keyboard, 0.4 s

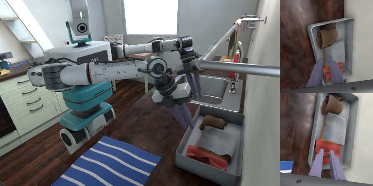R 157 384 493, 45 89 -2, 78 -40 -48, 18. L 252 365 683, 19 88 -44, 78 -41 -48, 18. Base. Camera 1444, -3 44 90, 100 6 0

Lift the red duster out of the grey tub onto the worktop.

R> a25 f18 s30 k3 e1 z11
